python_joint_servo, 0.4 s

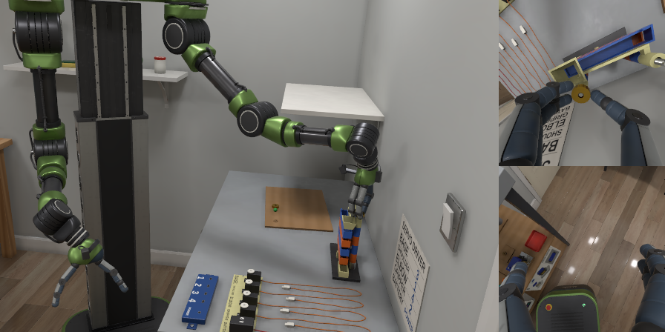R joints 4 -12 95 47 -65 61, 488 -168 810, 50 0 -87, 0 -100 0, 126, tips 0 -88 137, 12 87 139, -12 87 139. L joints 30 47 50 -35 -93 -96, 623 586 1003, 4 -8 -100, -44 89 -9, 25, tips 0 21 144, 12 -21 146, -12 -22 146. Torso joints 715. Base. Camera 1576 -265 1556, -84 42 -33, 43 90 5
right.servo_j([0.062, -0.207, 1.659, 0.820, -1.139, 1.073])
right.gripper.move(0.126)
right.move_thumb(0.000, -0.088, 0.137)
right.move_index(0.012, 0.087, 0.139)
right.move_middle(-0.012, 0.087, 0.139)
left.servo_j([0.515, 0.825, 0.866, -0.610, -1.630, -1.682])
left.gripper.move(0.025)
left.move_thumb(0.000, 0.021, 0.144)
left.move_index(0.012, -0.021, 0.146)
left.move_middle(-0.012, -0.022, 0.146)
torso.move(0.715)
base.move(0.000, 0.000, 0.000)

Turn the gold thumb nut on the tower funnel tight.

right.servo_j([0.063, -0.208, 1.660, 0.820, -1.139, 1.073])
right.move_middle(-0.012, 0.088, 0.138)
left.servo_j([0.523, 0.989, 0.551, -0.549, -1.837, -1.112])
left.gripper.move(0.030)
left.move_thumb(0.000, 0.024, 0.145)
left.move_index(0.012, -0.023, 0.147)
left.move_middle(-0.012, -0.023, 0.146)
